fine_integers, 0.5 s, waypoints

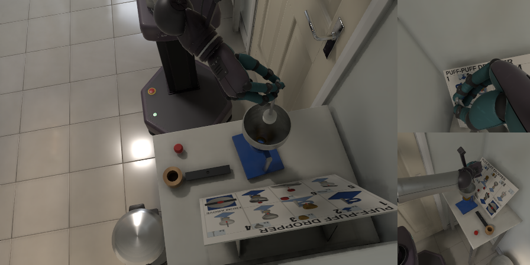R 606 182 1263, 12 86 -49, 99 -14 0, 2, tips 15 37 124, 24 53 125, 6 55 125, -10 43 56, -22 42 51. Base. Camera 909 5 1790, -40 2 -92, 18 98 -6
60649,18191,126272,-16990,-14791,-9939,174,1470,3726,12363,2353,5317,12537,563,5483,12472,-1009,4327,5567,-2193,4154,5089,0,0,0

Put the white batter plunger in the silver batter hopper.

60509,19059,125115,-16862,-14857,-9881,0,1600,4825,11965,2201,4736,12327,541,4916,12204,-1039,4269,5570,-2135,4110,5130,0,1,0
